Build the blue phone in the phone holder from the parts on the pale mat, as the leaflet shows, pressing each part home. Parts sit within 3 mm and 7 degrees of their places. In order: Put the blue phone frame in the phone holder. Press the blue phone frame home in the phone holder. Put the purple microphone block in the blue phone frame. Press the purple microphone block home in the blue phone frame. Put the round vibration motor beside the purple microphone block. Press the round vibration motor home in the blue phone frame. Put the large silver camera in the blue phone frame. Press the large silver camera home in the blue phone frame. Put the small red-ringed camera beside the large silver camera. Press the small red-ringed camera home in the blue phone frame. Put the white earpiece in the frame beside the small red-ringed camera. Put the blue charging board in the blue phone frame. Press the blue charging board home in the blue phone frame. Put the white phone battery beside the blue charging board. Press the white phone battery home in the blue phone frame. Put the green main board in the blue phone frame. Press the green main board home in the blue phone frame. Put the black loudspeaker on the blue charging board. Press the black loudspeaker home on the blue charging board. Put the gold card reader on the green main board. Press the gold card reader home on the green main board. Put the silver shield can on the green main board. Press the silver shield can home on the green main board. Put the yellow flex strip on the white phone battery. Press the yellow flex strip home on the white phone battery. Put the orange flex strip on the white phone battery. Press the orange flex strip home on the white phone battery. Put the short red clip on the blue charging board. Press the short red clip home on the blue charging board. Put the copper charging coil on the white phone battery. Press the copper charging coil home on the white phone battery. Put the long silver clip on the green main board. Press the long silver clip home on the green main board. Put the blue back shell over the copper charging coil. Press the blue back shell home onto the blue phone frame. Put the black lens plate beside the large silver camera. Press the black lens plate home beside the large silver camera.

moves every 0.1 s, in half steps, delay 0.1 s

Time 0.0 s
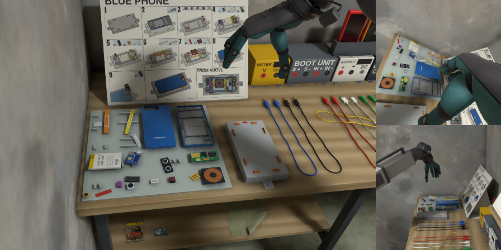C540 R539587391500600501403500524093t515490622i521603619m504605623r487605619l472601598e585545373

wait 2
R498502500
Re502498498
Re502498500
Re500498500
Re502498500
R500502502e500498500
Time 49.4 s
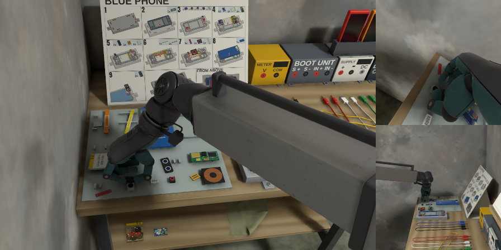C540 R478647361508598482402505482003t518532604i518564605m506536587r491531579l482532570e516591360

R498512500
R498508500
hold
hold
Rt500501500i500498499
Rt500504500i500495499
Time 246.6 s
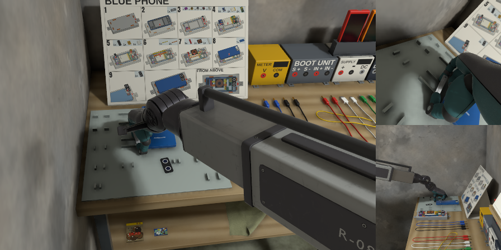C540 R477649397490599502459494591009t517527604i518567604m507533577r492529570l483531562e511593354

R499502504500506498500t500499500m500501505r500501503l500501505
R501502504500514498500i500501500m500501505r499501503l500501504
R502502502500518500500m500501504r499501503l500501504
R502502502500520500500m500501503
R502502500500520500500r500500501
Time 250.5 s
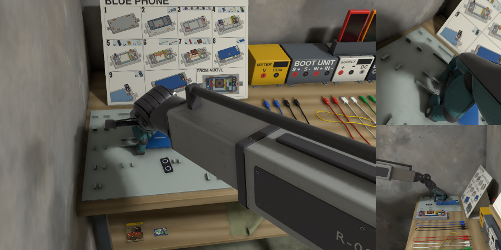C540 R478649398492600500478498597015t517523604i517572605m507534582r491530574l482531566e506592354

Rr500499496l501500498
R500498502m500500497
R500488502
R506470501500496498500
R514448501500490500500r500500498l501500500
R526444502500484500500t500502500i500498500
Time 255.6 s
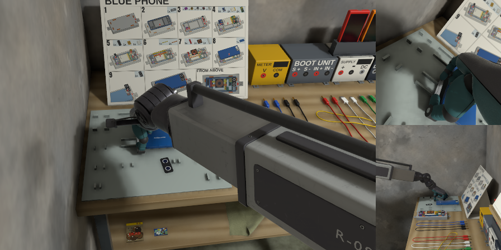C540 R478647398493600500475498597014t517523604i517573605m507533573r492529566l483530558e507590353

R498490500
hold
hold
R500490500
R500478500
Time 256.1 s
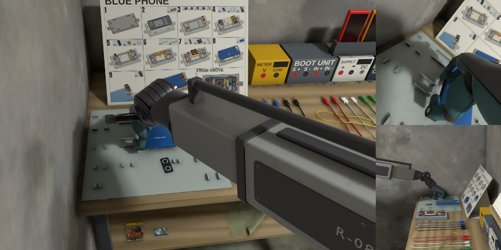C540 R478645398493600500475498597014t517523604i517573605m507533573r492529566l483530558e507588353

R508462500500494500500
R518454502500486500500
R536464502500478500500
R551480503500470500500
R556494504500464500500
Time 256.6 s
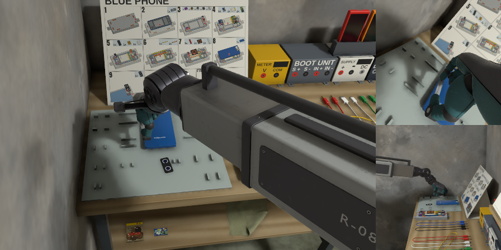C540 R484636398493600499464498593014t517523604i517573605m507533573r492529566l483530558e516581355

R558498505500462500500
R561500503500462498500
R561500503500462498500
R561500503500462500500
R560500505500462500500
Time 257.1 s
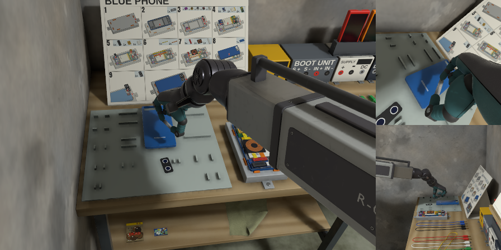C540 R500636399494600498435498576014t517523604i517573605m507533573r492529566l483530558e536580361

R560500505500462498500
R560500505500462498500
R561502503500462498500
R561500503500462498500
R559500503498462498500
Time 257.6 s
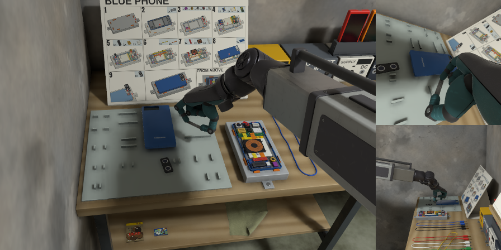C540 R516636400496600497413498549014t517523604i517573605m507533573r492529566l483530558e553580369

R559500503498462500500
R560500505500462500500
R560500505500462498500
R561500503500464498500
R559500503500464498500
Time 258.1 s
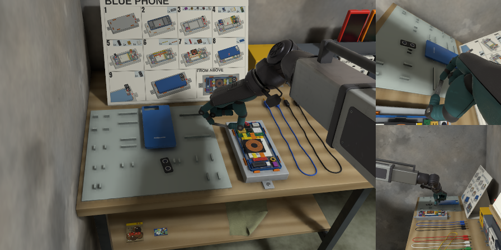C540 R533636401498600496401498517014t517523604i517573605m507533573r492529566l483530558e567581379

R559500503500462498500
R556500504500464498500
R544504504498472498500
R532510503498480498500
R516514502498488498500
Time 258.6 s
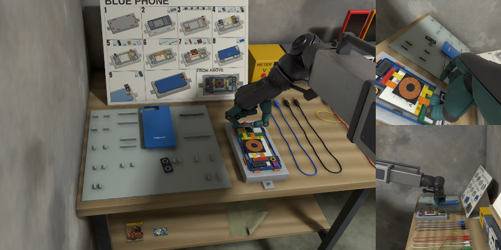C540 R547636402499600497401498487014t517523604i517573605m507533573r492529566l483530558e577582387

R504514499
hold
R498502500
hold
hold
R500510502494500499500
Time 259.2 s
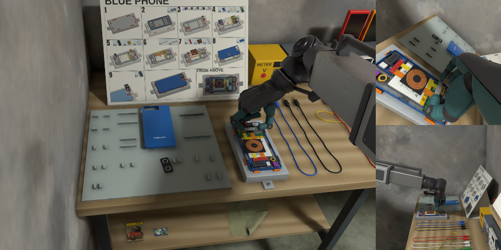C540 R548639402499600496401499484014t517523604i517573605m507533573r492529566l483530558e577583388

R499518504488500497500
R500516502
R498510500
hold
R498502500
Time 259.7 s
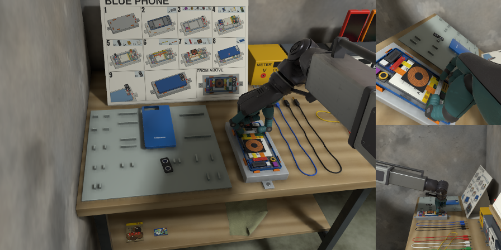C540 R549642403500600491401499484014t517523604i517572605m507533573r492529566l483530558e577587391

R498502500t500504499i500496499
hold
Rt500498501i499501501m499504514r499502512l499502512
hold
Rr500502509
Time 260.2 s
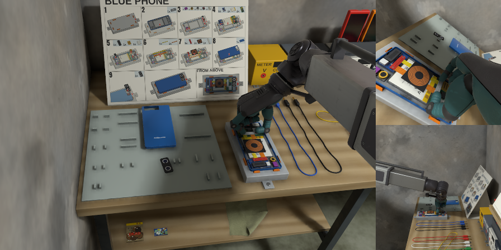C540 R549643403500600491401499484009t517527604i517568605m506534581r491530573l482531565e577587391

Rm500501503l501501503
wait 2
R498502498l500500501
hold
Ri500501501
Rt500496501i499505501
Rt500493501i499509500
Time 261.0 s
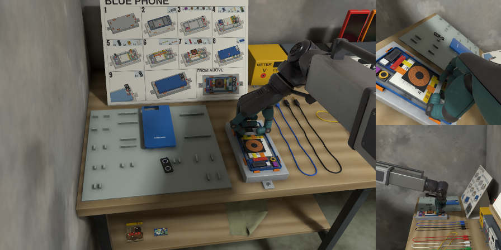C540 R549643402500600491401499484012t517525604i517569605m506536586r492531578l482532570e577587391

Rt500493501i499509500
hold
Rt500499500i500499500
Rt499501500
hold
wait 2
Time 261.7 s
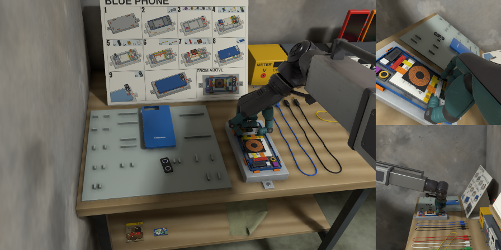C540 R549643402500600491401499484021t516520606i517576605m506536586r492531578l482532570e577587391

hold
hold
hold
R498498498
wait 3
R498488500
R500476500500500498500
R509480504504500491500
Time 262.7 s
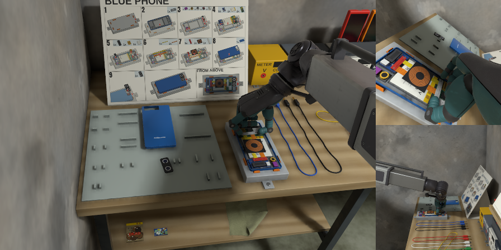C540 R549641402501600491401499484021t516520606i517576605m506536586r492531578l482532570e577585391

R517492506508500483500
R523498507511500480500
R521500507511498480500
R513504505507498487500
R504508501503500495500
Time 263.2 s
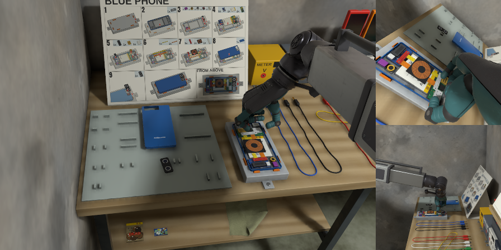C540 R555639404515599498402514483021t516520606i517576605m506536586r492531578l482532570e575581389

R498508500
R496506499
hold
R498502502
R498506502
